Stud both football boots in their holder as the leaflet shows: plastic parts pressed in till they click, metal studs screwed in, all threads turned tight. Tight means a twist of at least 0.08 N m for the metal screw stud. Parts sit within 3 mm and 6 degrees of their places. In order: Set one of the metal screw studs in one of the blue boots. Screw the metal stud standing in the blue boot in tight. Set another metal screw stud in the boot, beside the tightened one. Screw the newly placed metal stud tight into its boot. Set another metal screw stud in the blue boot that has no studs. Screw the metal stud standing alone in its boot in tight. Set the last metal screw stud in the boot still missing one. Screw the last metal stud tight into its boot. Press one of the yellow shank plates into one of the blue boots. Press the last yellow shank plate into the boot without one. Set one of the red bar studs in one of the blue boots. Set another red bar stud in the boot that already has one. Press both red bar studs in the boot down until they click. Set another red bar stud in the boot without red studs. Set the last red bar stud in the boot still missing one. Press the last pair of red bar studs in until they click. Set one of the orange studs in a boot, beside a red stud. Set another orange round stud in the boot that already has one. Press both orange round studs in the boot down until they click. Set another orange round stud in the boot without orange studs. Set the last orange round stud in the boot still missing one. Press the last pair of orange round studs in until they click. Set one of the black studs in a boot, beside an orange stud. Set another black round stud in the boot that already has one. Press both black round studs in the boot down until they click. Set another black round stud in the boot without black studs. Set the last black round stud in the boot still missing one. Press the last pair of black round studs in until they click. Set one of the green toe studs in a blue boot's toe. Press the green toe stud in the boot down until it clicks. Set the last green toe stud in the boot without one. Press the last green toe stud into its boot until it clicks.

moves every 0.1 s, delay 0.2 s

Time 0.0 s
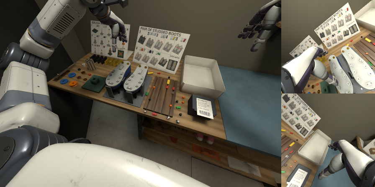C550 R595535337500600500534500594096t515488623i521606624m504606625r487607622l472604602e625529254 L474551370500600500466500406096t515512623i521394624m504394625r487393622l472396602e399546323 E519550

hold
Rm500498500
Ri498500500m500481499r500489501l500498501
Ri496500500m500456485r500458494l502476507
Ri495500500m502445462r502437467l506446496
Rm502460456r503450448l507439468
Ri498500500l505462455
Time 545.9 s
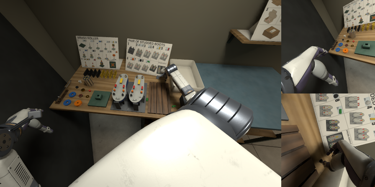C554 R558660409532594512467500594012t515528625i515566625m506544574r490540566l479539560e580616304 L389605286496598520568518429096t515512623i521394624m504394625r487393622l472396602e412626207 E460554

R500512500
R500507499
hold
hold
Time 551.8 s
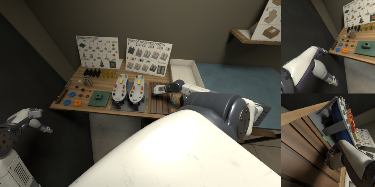C554 R533662361503594534400500509002t516535624i516559626m507545563r490543556l478542550e611591290 L389605286496598520568518429096t515512623i521394624m504394625r487393622l472396602e412626207 E460554

Rt500495500i499507500m500500502r500499502l500499501
Rt500495500i499508500m500497504r500496504l501498505
Rm500499507r500499505l500499504
Ri499504499m500500504r500499503l500500504
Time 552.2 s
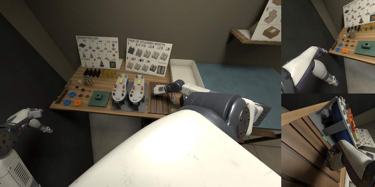C554 R533662361503594534400500509010t515530624i515564626m507545564r490542557l478541551e611591290 L389605286496598520568518429096t515512623i521394624m504394625r487393622l472396602e412626207 E460554

Ri499500500m500500503r500501505l500499504
Ri500498500m500500502
R500497500l501499503
R500492500m499500502r500500502
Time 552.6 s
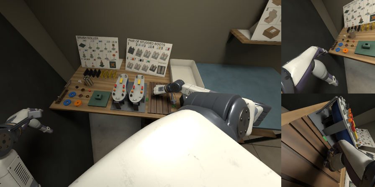C554 R533662361503594534400500509013t515528624i514569625m507543569r490541563l478540557e611591290 L389605286496598520568518429096t515512623i521394624m504394625r487393622l472396602e412626207 E460554

R500489501497500500500m499500502
R501491502492500501500i500499500m500500502r500499501
R502493504489501501500m500500502r500499501
R503494505487501501500m500500502
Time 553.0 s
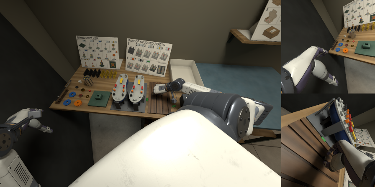C554 R533659361503595532400500509012t515527624i515567625m506543571r490541565l479539559e611590290 L389605286496598520568518429096t515512623i521394624m504394625r487393622l472396602e412626207 E460554

R503495505486500501500m500501502
R503494505484500501500
R503495506483500501500
R503495507481500502500
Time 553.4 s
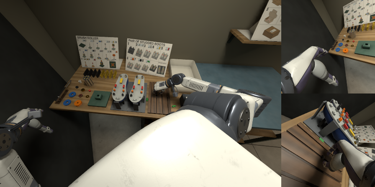C554 R534657362501599515400500510012t515527624i515566625m506543574r490540566l479539559e611586297 L389605286496598520568518429096t515512623i521394624m504394625r487393622l472396602e412626207 E460554

R504495507480500502500
R504495508479501502500
R505496508478501502500
R505497508477501502500
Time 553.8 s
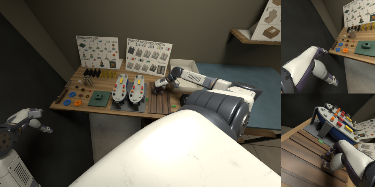C554 R536655363499599489401500510013t515527624i515566625m506544574r490540566l479539559e608584306 L389605286496598520568518429096t515512623i521394624m504394625r487393622l472396602e412626207 E460554

R505498509475500502500
R505499509474500502500
R504501508475500502500
R503503506479500502500
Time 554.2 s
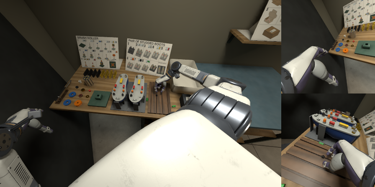C554 R537654365495591458401500511013t515527624i515566625m506544574r490540566l479539559e600587316 L389605286496598520568518429096t515512623i521394624m504394625r487393622l472396602e411626207 E460554

R502503503486500501500
R501502501493500500500
hold
R500500500500500500500
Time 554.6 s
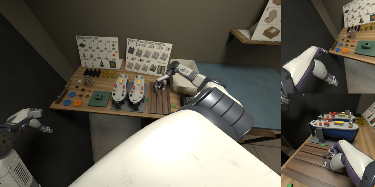C554 R539654366493577436401500511013t515527624i515566625m506544574r490540566l479539559e588594323 L389605286496598520568518429096t515512623i521394624m504394625r487393622l472396602e412626207 E460554

hold
hold
Re497506497
Re493513494
Re491518492
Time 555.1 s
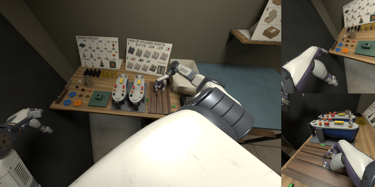C554 R538654366493577436401500511013t515527624i515566625m506544574r490540566l479539559e587594324 L389605286496598520568518429096t515512623i521394624m504394625r487393622l472396602e412626207 E460554

Re489519493
Re488518493
hold
hold
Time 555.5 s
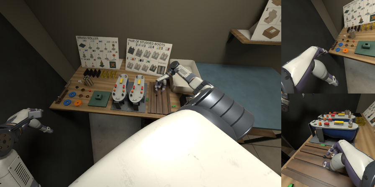C554 R539654367493577436401500511013t515527624i515566625m506544574r490540566l479539559e584600321 L389605286496598520568518429096t515512623i521394624m504394625r487393622l472396602e412626207 E460554

hold
R492503492500501500500
R485508486
R485515486500501500500
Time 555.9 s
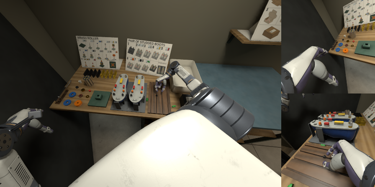C554 R539655366493577436401500511013t515527624i515566625m506544574r490540566l479539559e582603320 L389605286496598520568518429096t515512623i521394624m504394625r487393622l472396602e412626207 E460554

R491519493
R497518498
R499515500
R500508500
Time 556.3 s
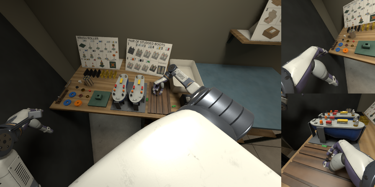C554 R534659362492577436401500513013t515527624i515566625m506544574r490540566l479539559e582606317 L389605286496598520568518429096t515512623i521394624m504394625r487393622l472396602e412626207 E460554

hold
Rt499500500
hold
hold
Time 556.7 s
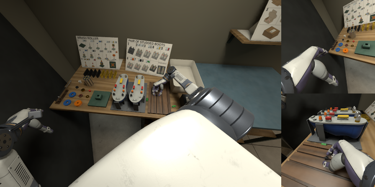C554 R533663362492577436401500513012t516527624i515566625m506544574r490540566l479539559e580607317 L389605286496598520568518429096t515512623i521394624m504394625r487393622l472396602e412626207 E460554

Rt499505500i500495500
hold
Rt499505500i500495500
Rt499505500i500494500
Rt499505500
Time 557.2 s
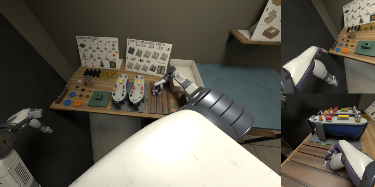C554 R533663362492577436401500513007t516531625i515562626m506544574r490540566l479539559e580607317 L389605286496598520568518429096t515512623i521394624m504394625r487393622l472396602e412626207 E460554

Rt499505500i501494500
Rt499502499i500497499
R501502500t499506498i501493498m500500499r500500499
Rt500510497i502489496m500500497r500500497l500500498
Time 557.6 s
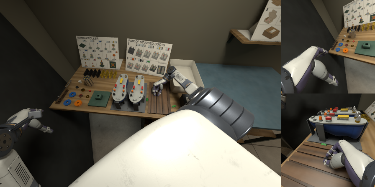C554 R533663362492577436401500513003t516534625i516559627m506544574r490540566l479539559e581607317 L389605286496598520568518429096t515512623i521394624m504394625r487393622l472396602e412626207 E460554

Rt500511497i502488496l501500497
Ri502488496m500500497r500500497
Rm500500497r500500497l501501497
Rm500500497r500500497
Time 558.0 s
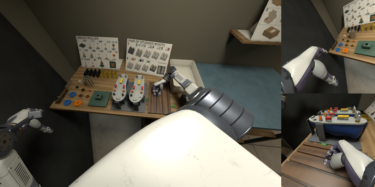C554 R533663362492577436401500513001t516535625i516558626m507544572r490540563l479539557e580607317 L389605286496598520568518429096t515512623i521394624m504394625r487393622l472396602e412626207 E460554

Rm500500497r500500497l500500498
Rm500500497r500500497l500500498
R501500500
R501496499m500500497r500501498l500501498
R501490499
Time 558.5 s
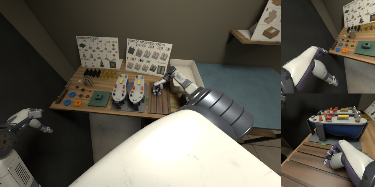C554 R533663362492577436401500513001t516535625i516558626m507544567r491540559l479540553e580607317 L389605286496598520568518429096t515512623i521394624m504394625r487393622l472396602e412626207 E460554

R502489499503500500500t500508498i501492498m500500497
R502492499505500500500t501505498i501494498m500500499r499502500
R502495499507500499500m500500501r499501501l500500501
R502496499507500499500m500500503l500500502
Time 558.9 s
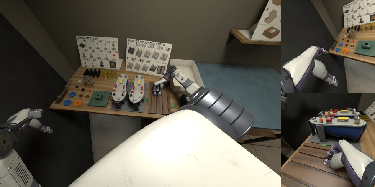C554 R534660362492578438401500513002t515535625i516558626m507544564r491541558l479541552e584606315 L389605286496598520568518429096t515512623i521394624m504394625r487393622l472396602e412626206 E460554

R503496499507500499500i500495499r500500502
R504497498507500500500
R504497498508500499500
R504497497509500499500
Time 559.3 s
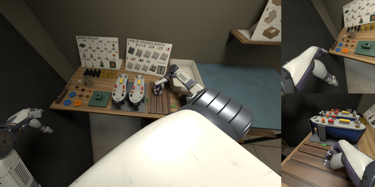C554 R535659362493583445401500513002t516534624i516558626m507544566r490542559l478541553e587606313 L389605286496598520568518429096t515512623i521394624m504394625r487393622l472396602e412626207 E460554

R504497498510500499500
R504497498510500499500
R505497497510500499500
R505497497511500499500
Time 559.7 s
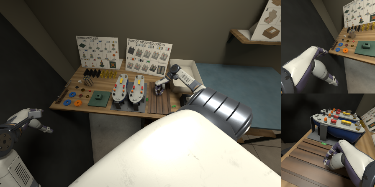C554 R536658361494589455401500513002t516534624i516558626m507544567r490542560l478541554e592605308 L389605286496598520568518429096t515512623i521394624m504394625r487393622l472396602e412626207 E460554

R506498497511500499500
R506498497512500499500
R506498496512500499500
R506498496513499499500
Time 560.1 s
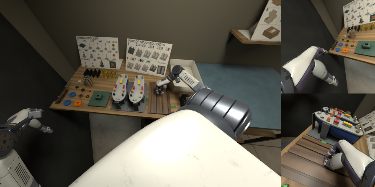C554 R538657361496595469401500513002t516534624i516558626m507544567r490542560l478541554e596604302 L389605286496598520568518429096t515512623i521394624m504394625r487393622l472396602e412626207 E460554

R507499496514499498500
R508500496514500498500
R508500495515500498500
R508500495515500499500
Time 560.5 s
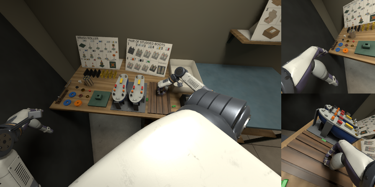C554 R541656360498599486401500512002t516534624i516558626m507544567r490542560l478541554e600603294 L389605286496598520568518429096t515512623i521394624m504394625r487393622l472396602e412626206 E460554

R508500495516500498500
R508500496516500498500
R508501496516500498500
R508501495516499499500
